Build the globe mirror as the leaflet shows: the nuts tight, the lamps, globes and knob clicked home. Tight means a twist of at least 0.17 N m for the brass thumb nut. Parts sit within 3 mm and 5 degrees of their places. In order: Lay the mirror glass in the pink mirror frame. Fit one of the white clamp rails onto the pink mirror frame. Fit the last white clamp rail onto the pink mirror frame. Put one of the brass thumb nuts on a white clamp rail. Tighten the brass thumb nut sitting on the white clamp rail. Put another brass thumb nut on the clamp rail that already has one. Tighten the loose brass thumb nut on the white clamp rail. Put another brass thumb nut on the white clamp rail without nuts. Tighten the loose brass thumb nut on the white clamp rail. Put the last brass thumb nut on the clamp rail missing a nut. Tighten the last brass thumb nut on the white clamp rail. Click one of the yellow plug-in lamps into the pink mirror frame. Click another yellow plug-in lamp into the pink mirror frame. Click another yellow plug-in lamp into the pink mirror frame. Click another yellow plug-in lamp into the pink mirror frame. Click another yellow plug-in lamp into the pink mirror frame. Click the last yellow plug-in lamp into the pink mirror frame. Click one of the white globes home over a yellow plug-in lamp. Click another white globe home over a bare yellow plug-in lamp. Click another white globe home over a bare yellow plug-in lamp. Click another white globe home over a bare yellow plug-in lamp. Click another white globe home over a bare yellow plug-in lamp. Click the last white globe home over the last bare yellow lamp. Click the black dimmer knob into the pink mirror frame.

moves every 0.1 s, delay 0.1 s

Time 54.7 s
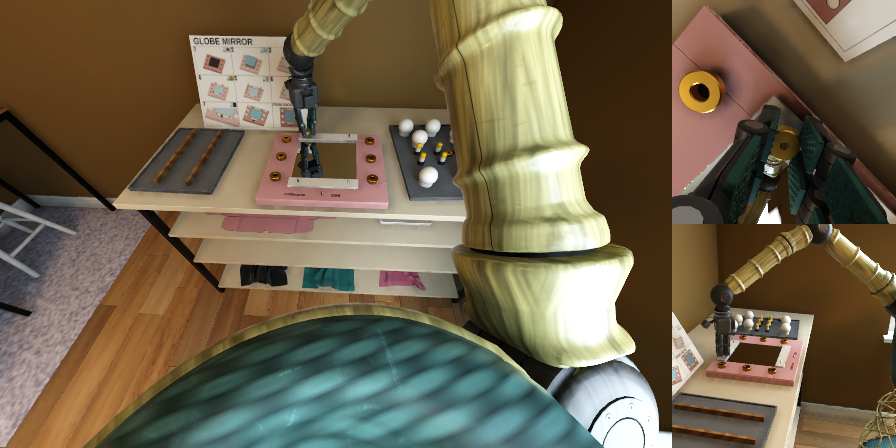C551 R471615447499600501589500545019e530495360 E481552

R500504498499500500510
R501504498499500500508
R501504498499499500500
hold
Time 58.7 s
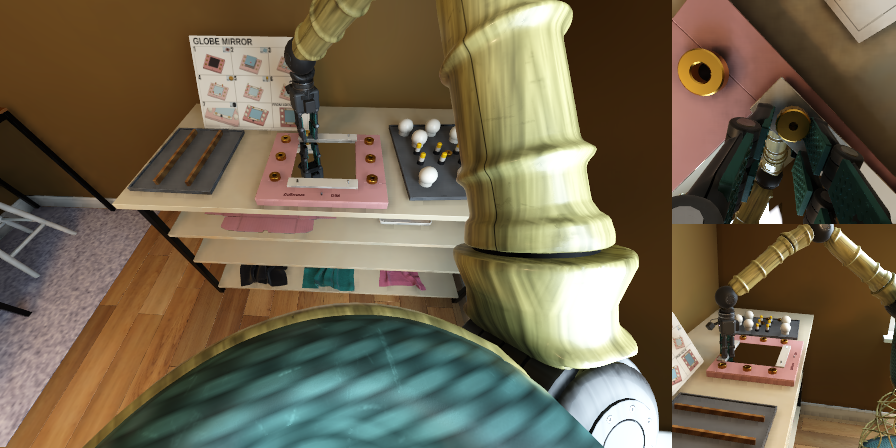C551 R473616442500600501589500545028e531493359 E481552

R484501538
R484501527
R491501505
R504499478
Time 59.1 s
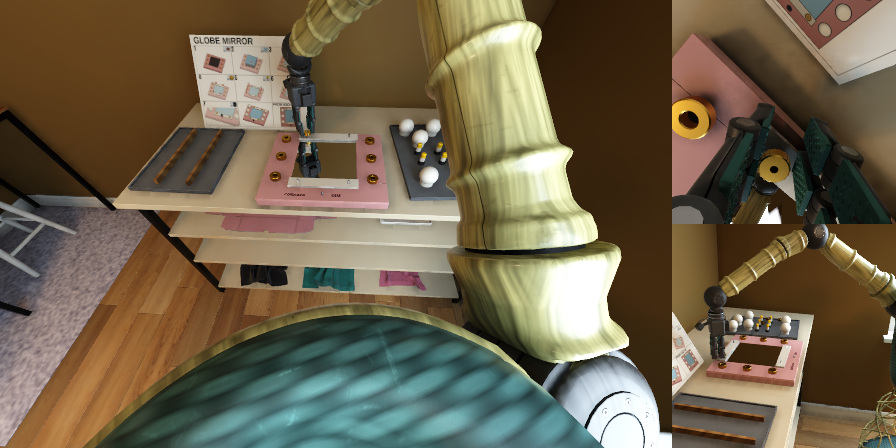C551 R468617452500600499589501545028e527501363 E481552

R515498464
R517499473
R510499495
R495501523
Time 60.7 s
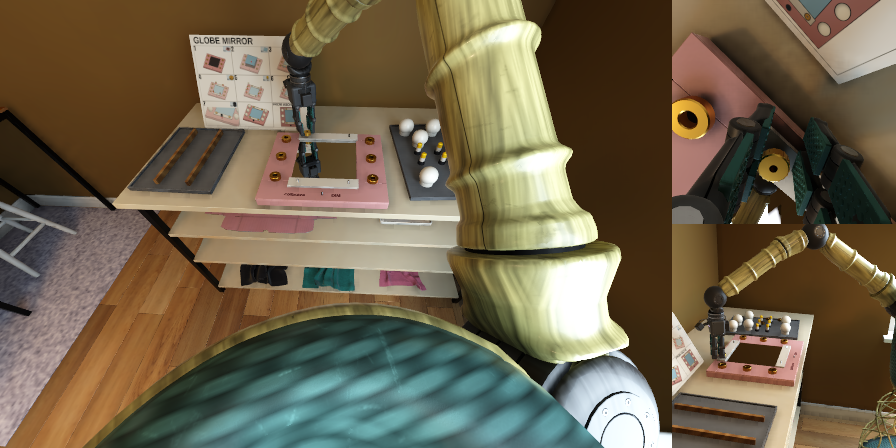C552 R469616452500600499589500545028e527501363 E481552

R515498463e517472483
R517499472
R511498495
R495500523
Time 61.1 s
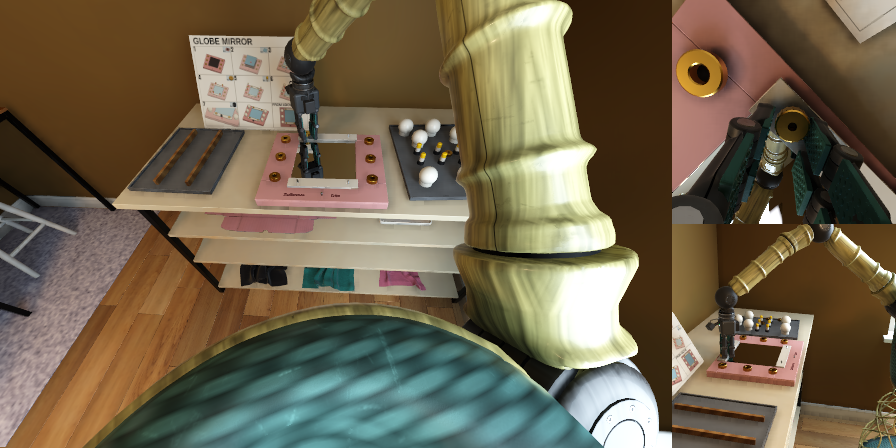C551 R473616442500600501589500545028e531493359 E481552

R484501538
R484501528
R491500505
R505499478
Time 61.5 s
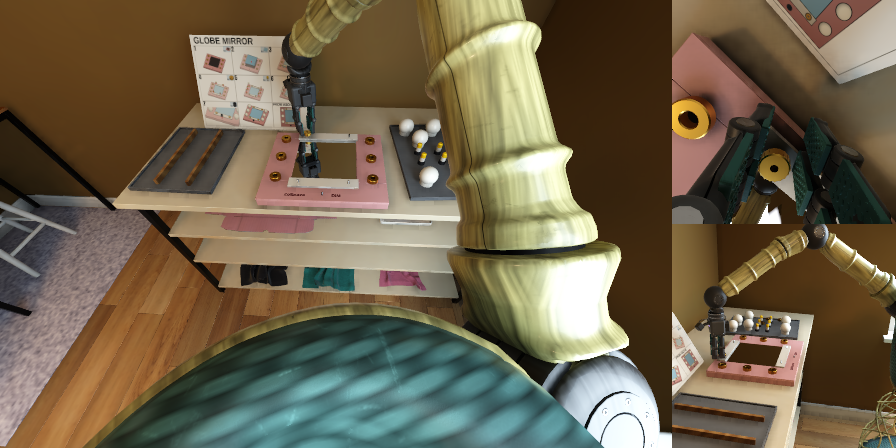C552 R468617452500600499589501545028e527501363 E481552

R514498465
R509499483
R499499508
R496502514
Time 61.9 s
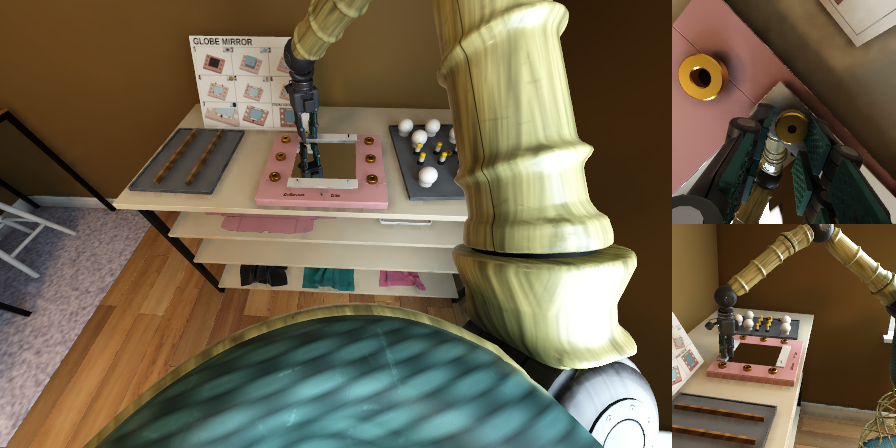C551 R472616444499600501589500545028e530494360 E481552

hold
hold
hold
hold
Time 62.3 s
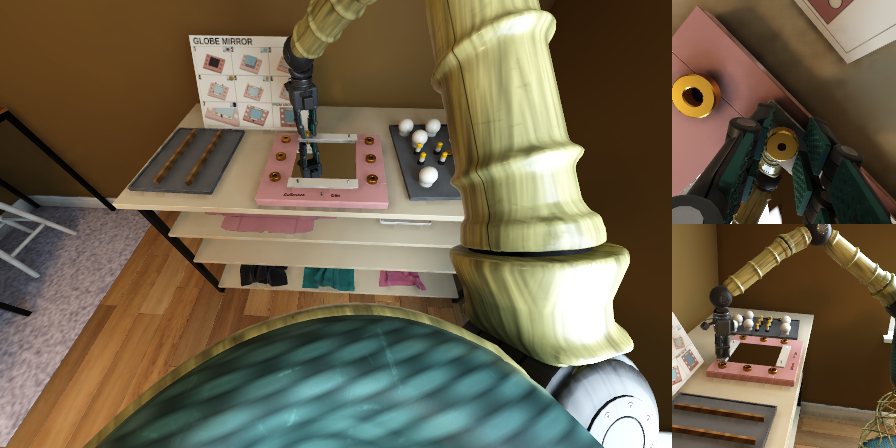C551 R471616447500600500589500545028e529496361 E481552

hold
R499500500
hold
hold
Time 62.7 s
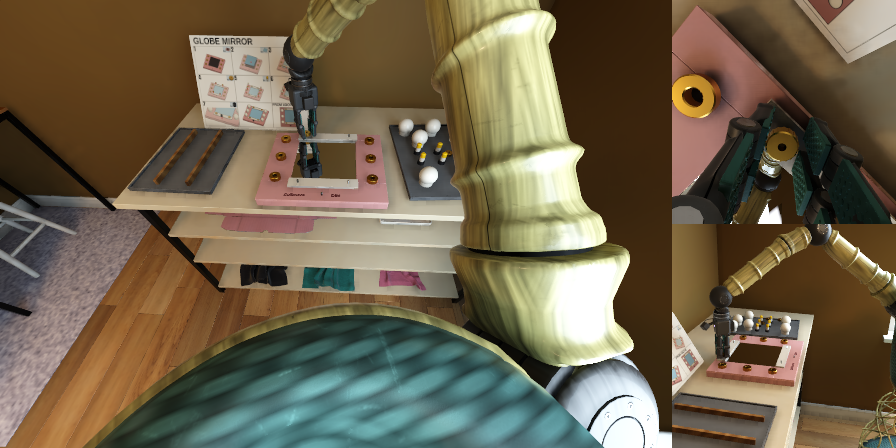C551 R471616447500600500589500545028e529497361 E481552

hold
hold
R506499489
R510499484e511488493
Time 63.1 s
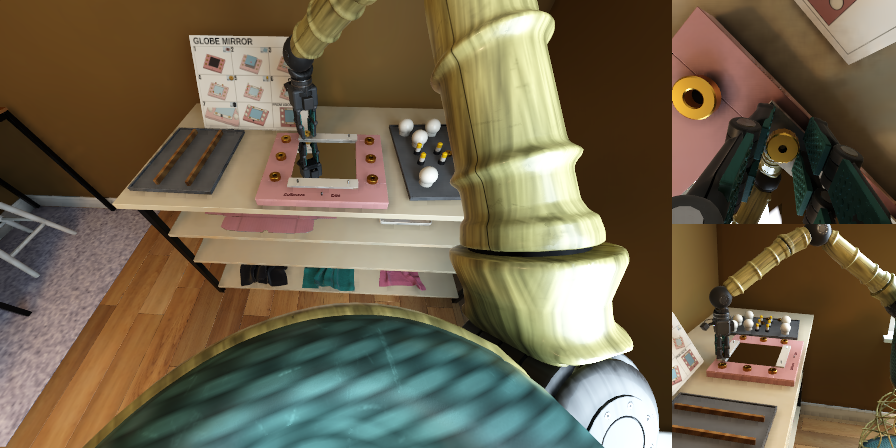C551 R471617447500600500589500545028e529497361 E481552

R500498506e502505504
R487499531e489524515
R484502528e486521512
R490501505e492505502
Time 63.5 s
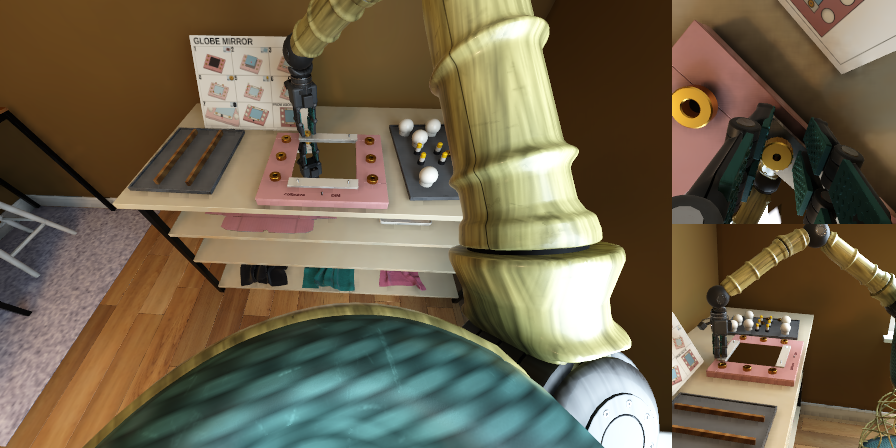C551 R470616451500600500589500545028e529498362 E481552

R504498477e505484490
R514498464e514473483
R510498481e509486491
R500499507e499506504
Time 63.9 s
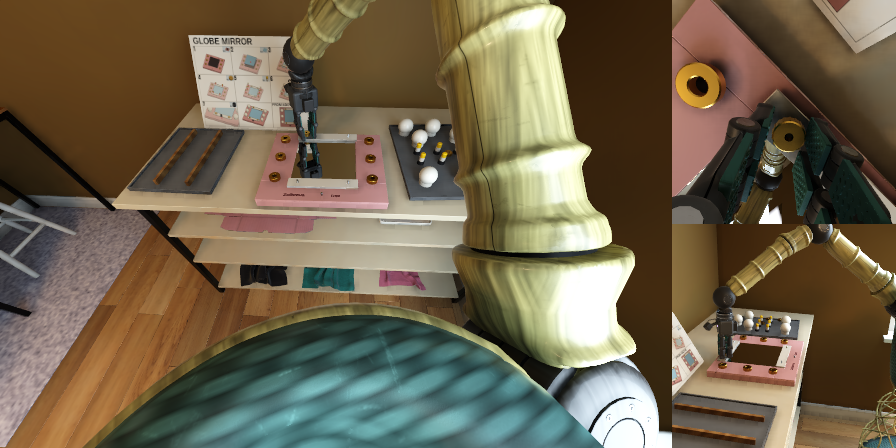C551 R472616443500600501589500545028e530495360 E481552

R496502514e496510507
Re498505504
R500497500
hold
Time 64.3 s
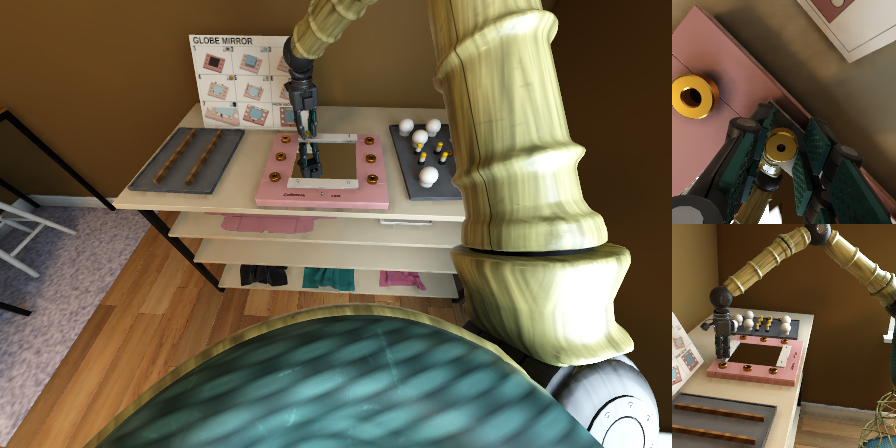C551 R471616447500600500589500545028e529496361 E481552

hold
R499501499
R499500498500500500488
R499500498
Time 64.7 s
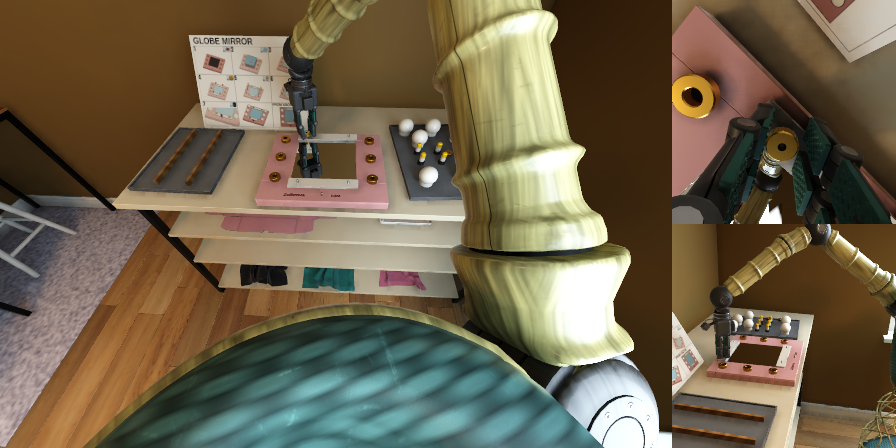C551 R471616447500600500589500545027e529496361 E481552

hold
hold
R500500500500503500500
R499500500500519500500
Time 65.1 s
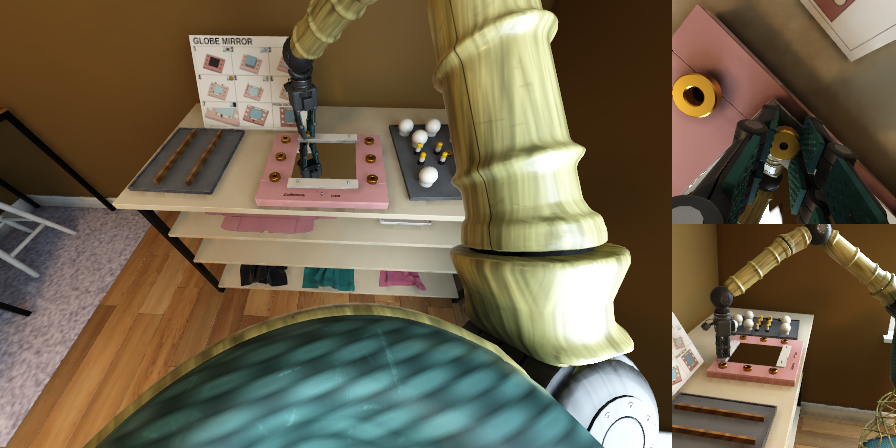C551 R471616446500600500590500544020e529496361 E481552

R499500500500537500500
R499500500500545500500
R499500500500547500500
R499500500500547500500
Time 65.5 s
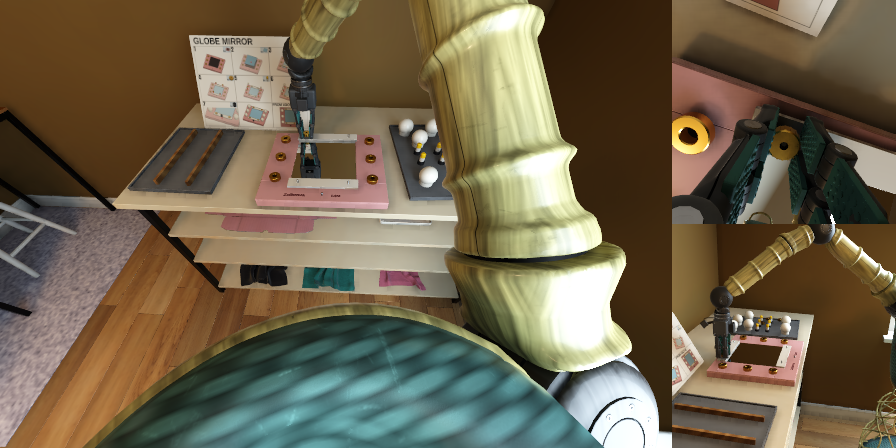C551 R471616447500600500600500493021e522494358 E481552

R499500500500547500500e473497489
R499500500500547500500
R499500500500545500500
R498500500500529500500
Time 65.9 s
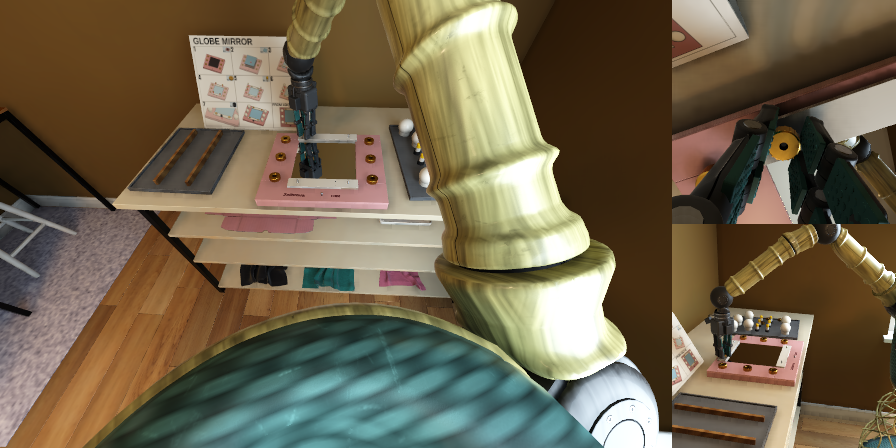C551 R471616446500600500567500426021e508493352 E481552

R499500500
hold
R499500500500500500500
hold
R499500500500500500514
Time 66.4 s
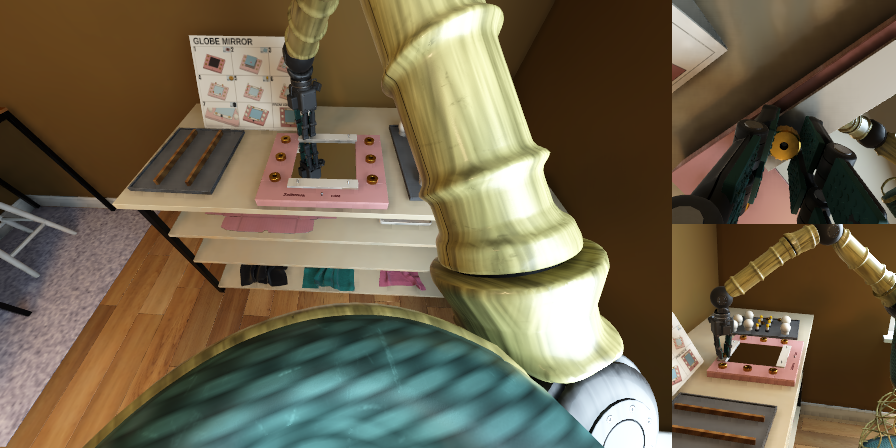C551 R471616447500600500560500420020e506493351 E481552

hold
hold
hold
R500497499
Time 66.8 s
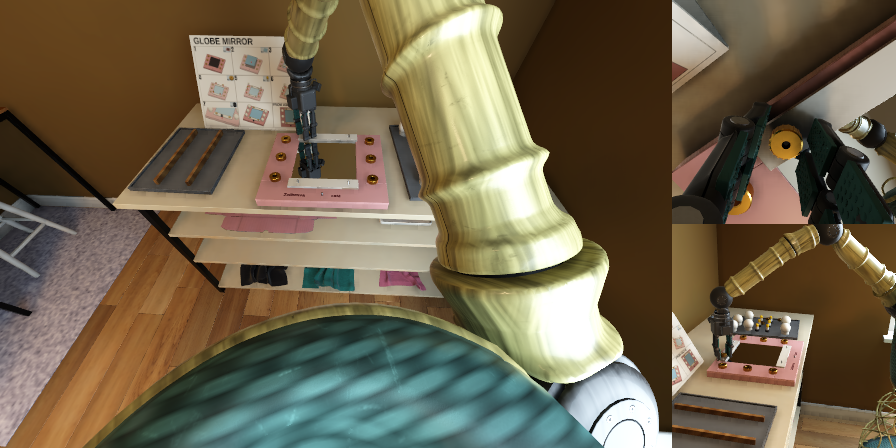C551 R471617447500600500560500420034e506493351 E481552

R500486499
R502474499
R513466498500499500500
R527466495500497500496
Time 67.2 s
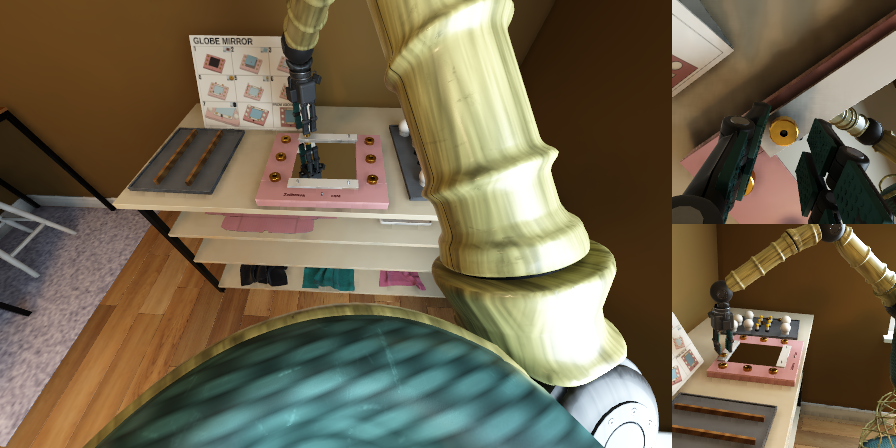C551 R473607446500600500560500420034e508488348 E481552

R541479493500496500500
R550493491500496500500e537482495
R554501491499496500500
R556501491500496500500
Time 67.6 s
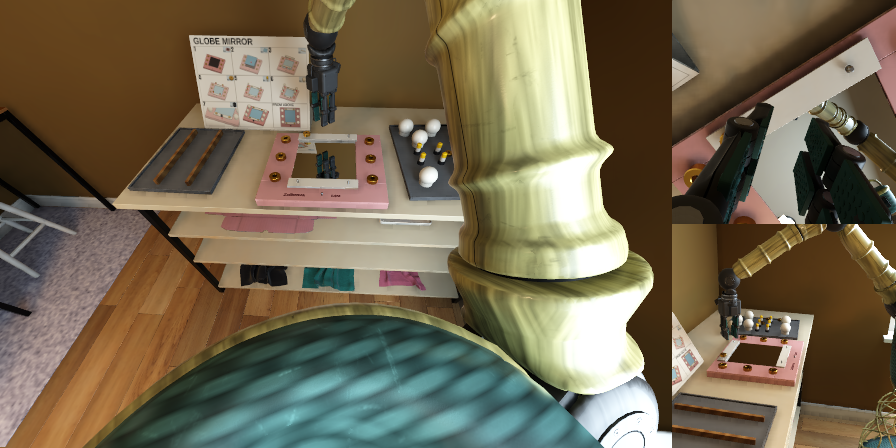C551 R493602443500600500565500424030e523480345 E481552

R555500490500495500500
R554499490500495499500
R555500491499496499500
R555500491500496499500
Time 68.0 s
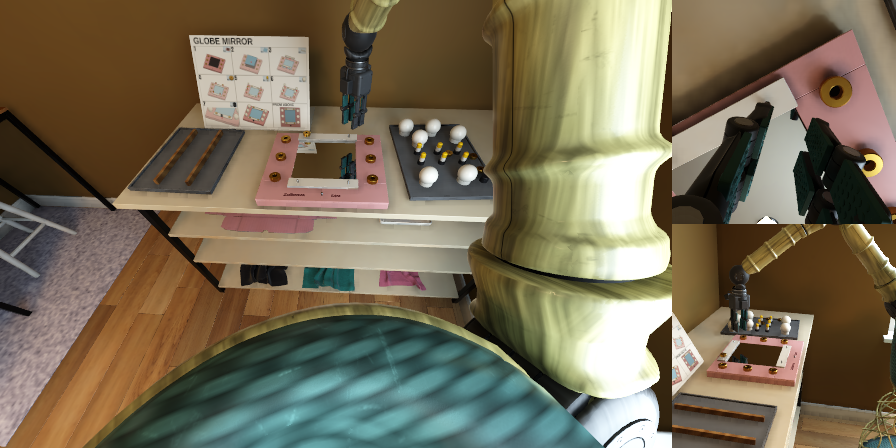C551 R514602439500600500569501428030e535475343 E481552

R555499491500495500500
R555499490500495500500
R555500491500496499500e539495493
R554501491500496499500
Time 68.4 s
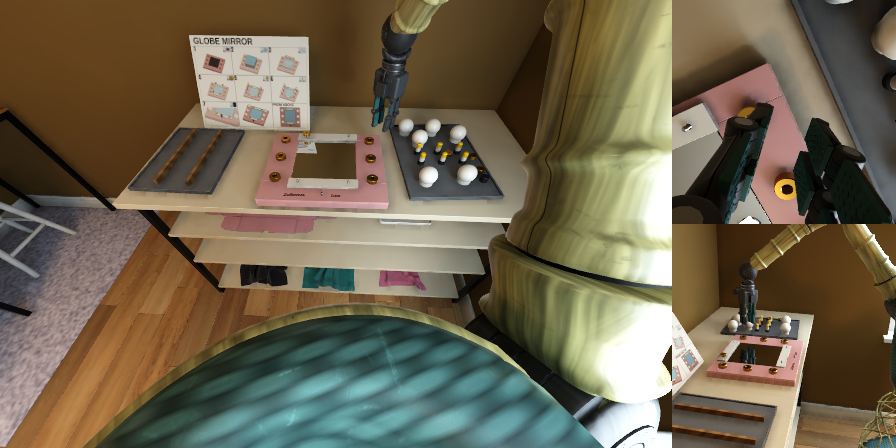C551 R538602435499600501574501433030e551472340 E481552

R554500491500496499500
R554500490499495499500
R554500490499495499500
R555500490500496500500
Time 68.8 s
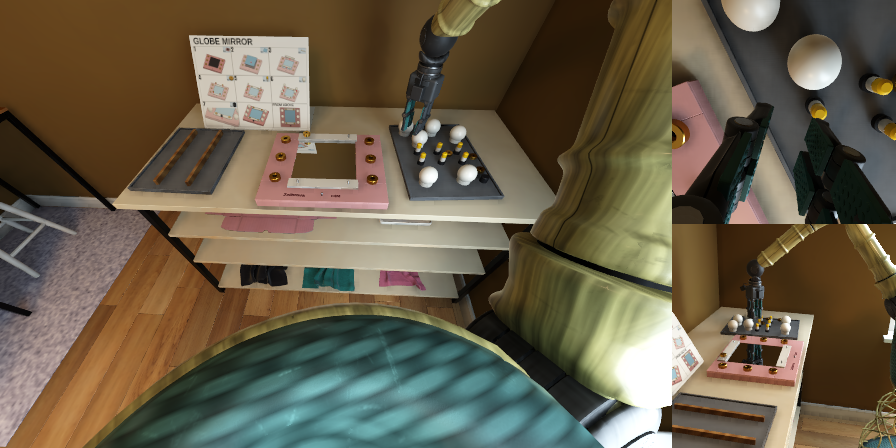C551 R562602431500600500579500438030e568471336 E481552

R555499491500496500500
R555499491500495499500e537504488
R554500491500495499500e536505488
R554501491500496499500e534505488
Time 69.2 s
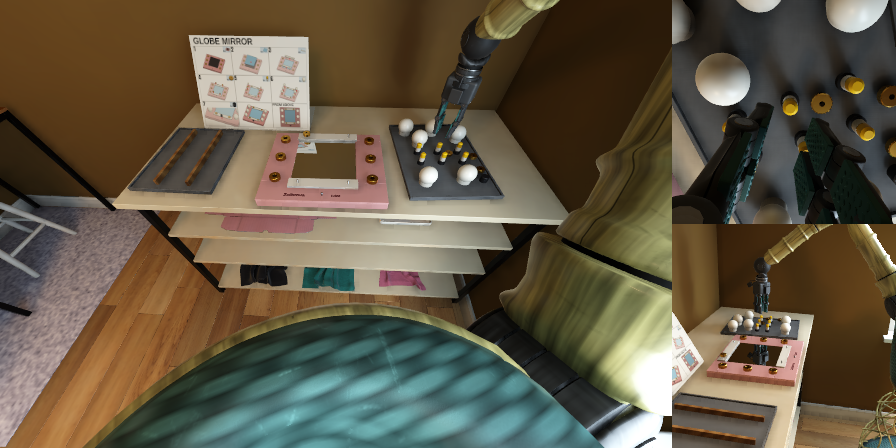C551 R589602427499600500583501445030e589472330 E481552

R553502491500496499500
R549505491500496499500
R539510492
R527512495
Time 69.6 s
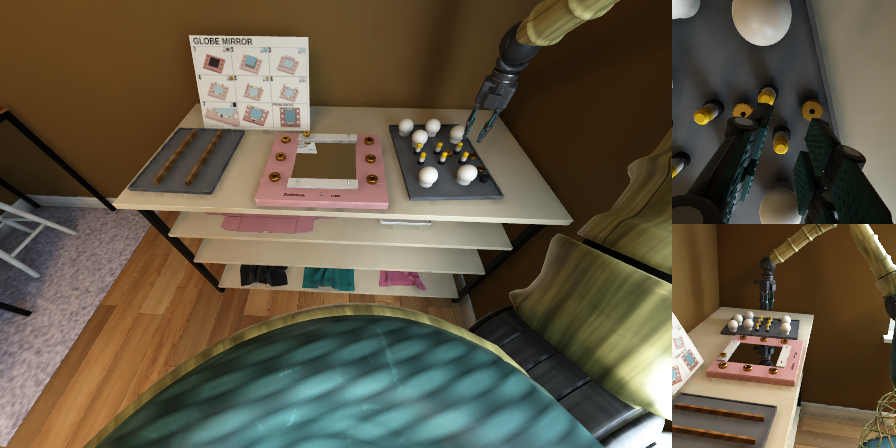C551 R608604424500600500586501449030e599475327 E481552

R513507498
hold
hold
hold
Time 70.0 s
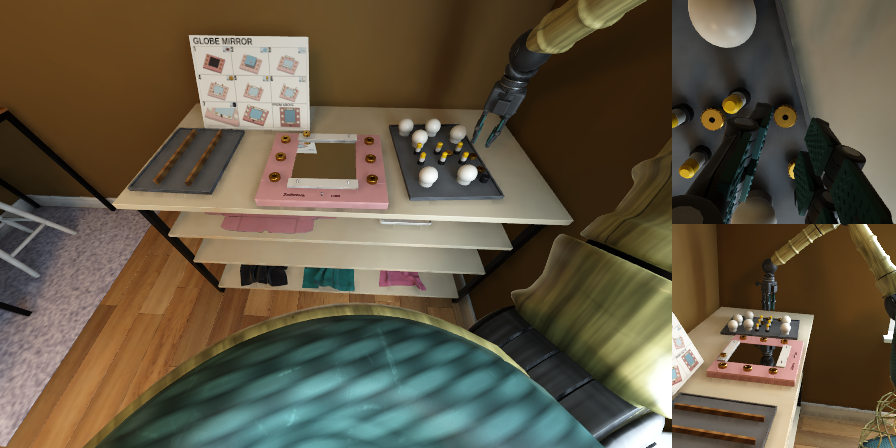C551 R614606423500600500586500449030e603477327 E481552

R499500500
hold
R500504500
R500512501
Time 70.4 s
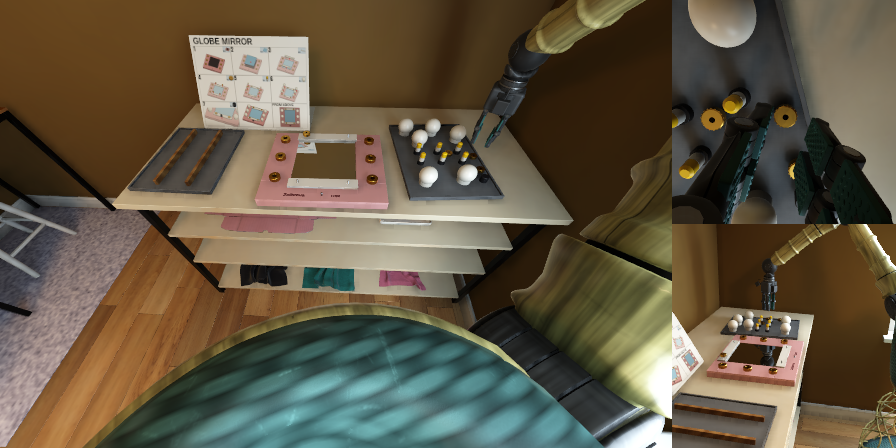C551 R614607423500600500586500449030e603477327 E481552

R501521501
R501526502e507513511
R501525501e507513511
R501521500
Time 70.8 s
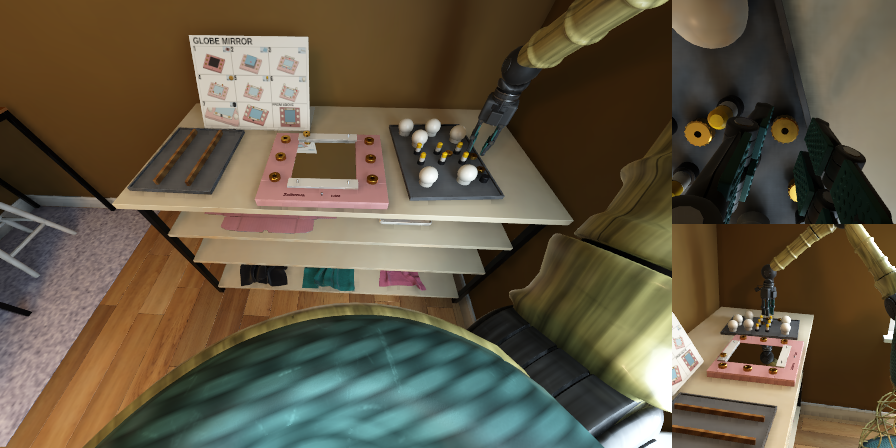C551 R614617424500600500586500449030e605482332 E481552

R499515499
R499508500
R500503499500500500470
R500501499
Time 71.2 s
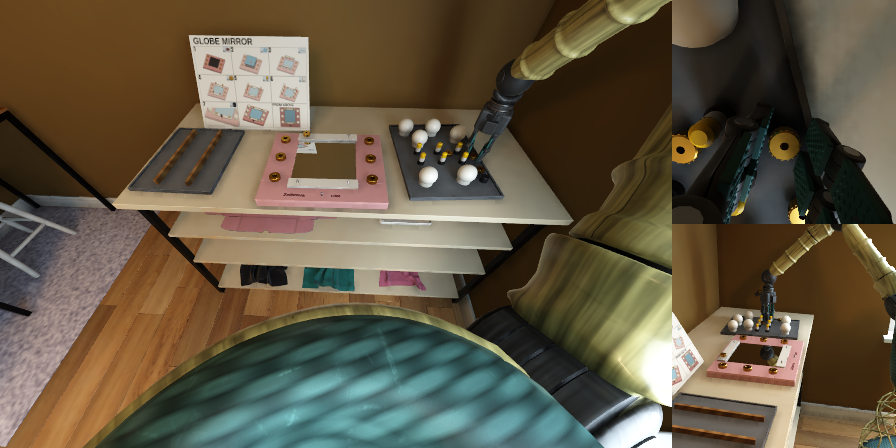C551 R614622424500600500586500449030e605484334 E481552

hold
R499501500
R499494500
R499483500
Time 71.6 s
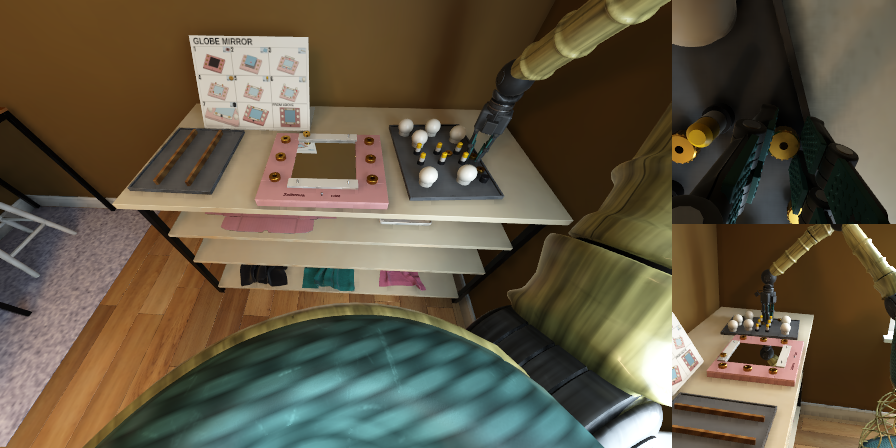C551 R614621423500600500586500449022e605484334 E481552

R498467500500499500500
R497454499500498500500
R488458501500493500500
R474474505500484500500e499493491
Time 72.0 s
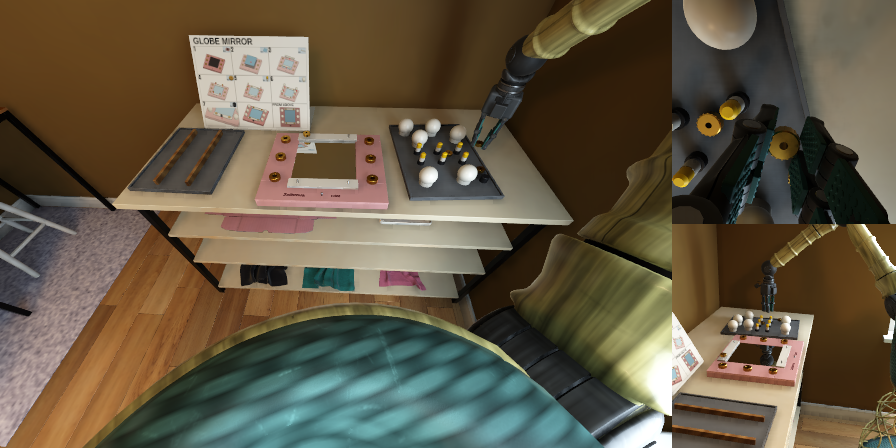C551 R612605424500600501588500453022e603477327 E481552

R461490508500477500500e499499499
R453497509500472500500e498503505
R449498509500469500500
R447499509500468500500
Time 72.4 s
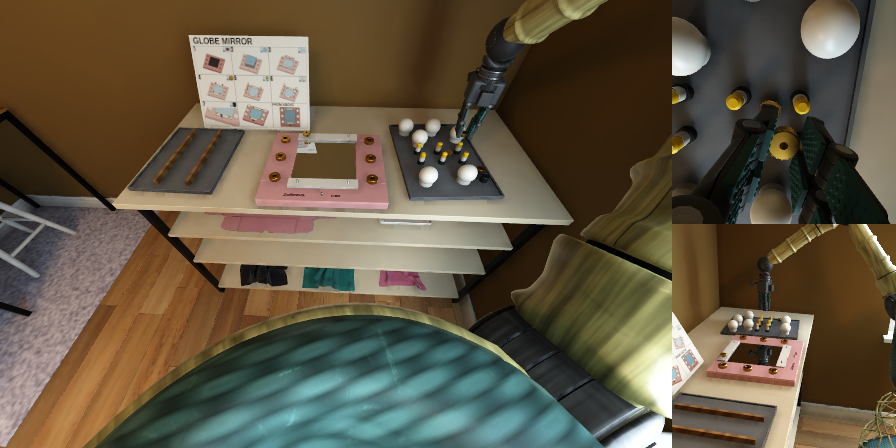C551 R593602428500600500600500492022e601477328 E481552

R447499510500468501500
R448500510500468501500
R448499510501469501500e497509514
R448499510501469500500e495510516
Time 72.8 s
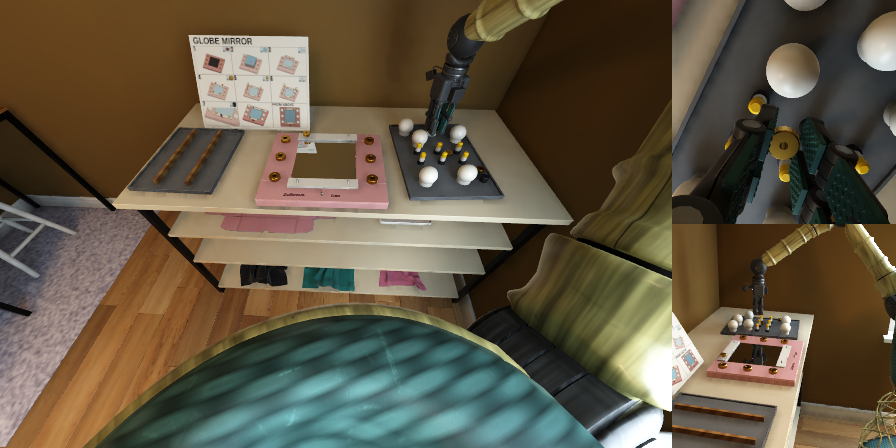C551 R570602432500600500592500539022e599480334 E481552

R448499510500468500500
R448500510500468500500
R448499510501469501500
R447498510501468501500
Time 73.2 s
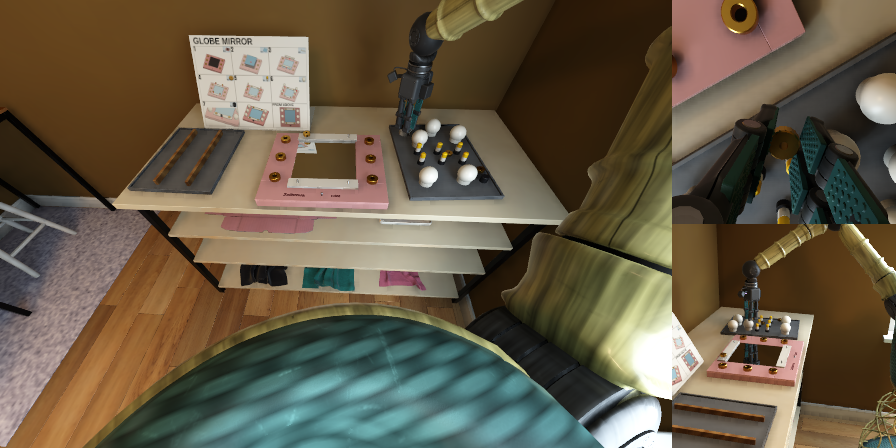C551 R551603436501600500568500573022e595484340 E481552

R448499509500468501500e486514520
R448500510500469500500e485515521
R449500510500469500500
R450499509501470501500
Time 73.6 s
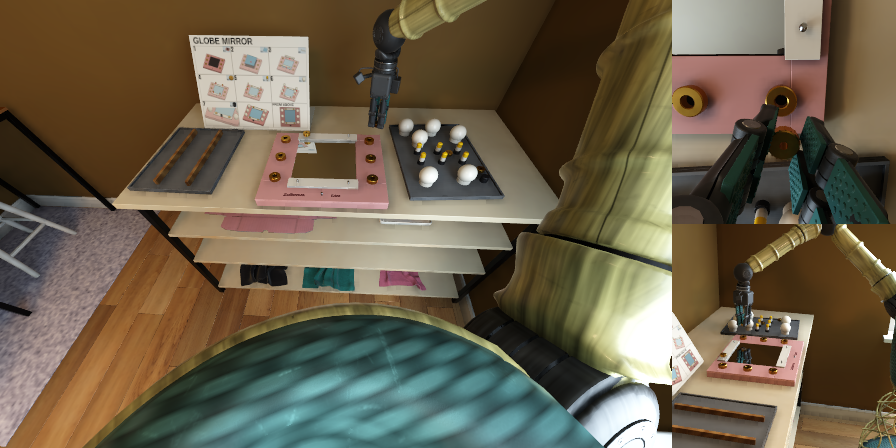C551 R525602441501600500520500598022e585491351 E481552

R454502508501474501500
R460507508500479500500
R468514506500486500500
R477519504500493501500
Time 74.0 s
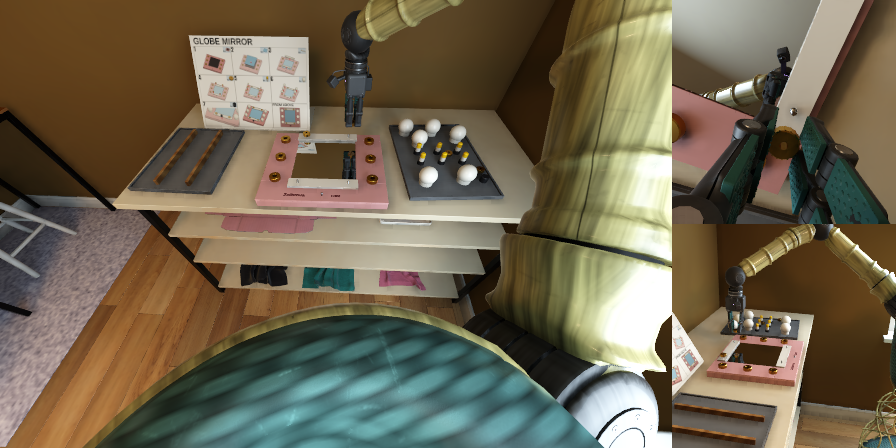C551 R508606444501600499488501599022e576496359 E481552

R487515502501498501500
R495507501
hold
hold
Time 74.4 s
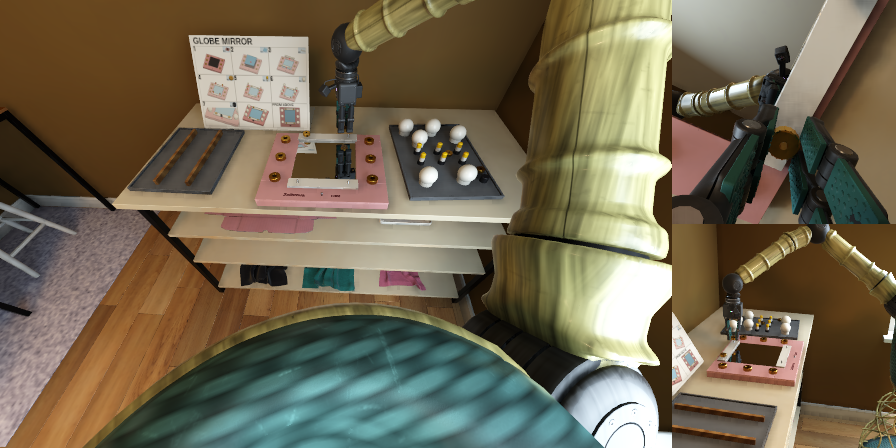C551 R504610445500600500486500599022e573498361 E481552

hold
hold
hold
R499498499
hold
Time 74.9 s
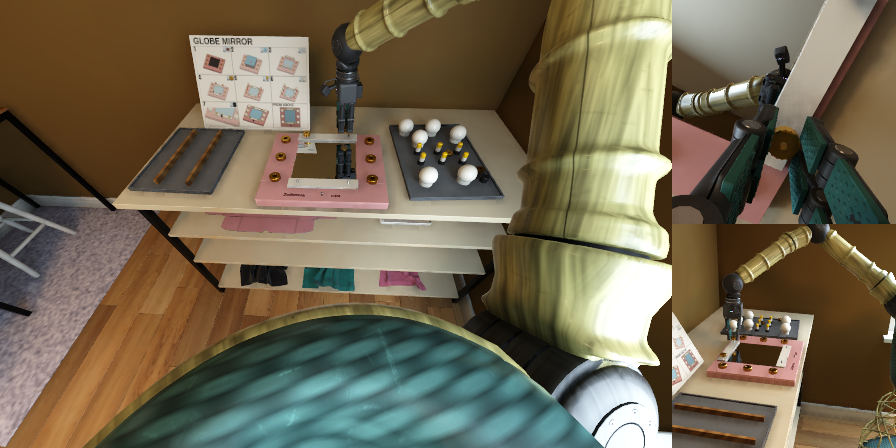C551 R504610445500600500486500599022e573498361 E481552

hold
hold
R506502500
R511503501e510504500
R510503501
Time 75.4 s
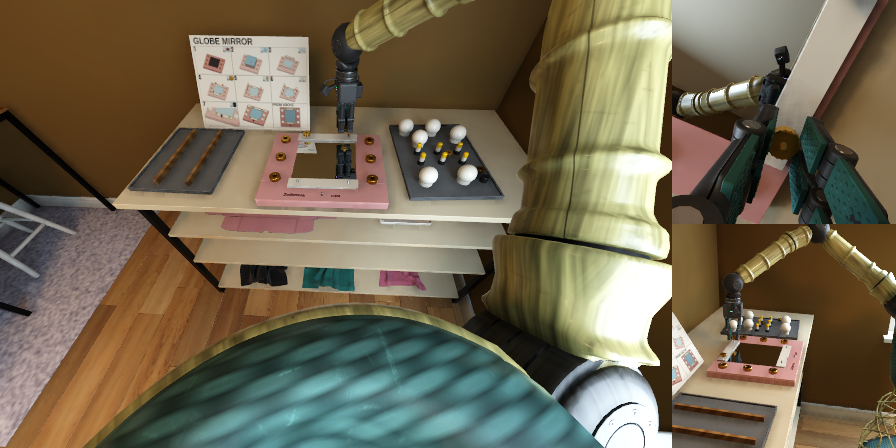C551 R505610445500600500486500599022e573498361 E481552

R505502500
R501503500
R500503500500504500500
R500504500500523500500
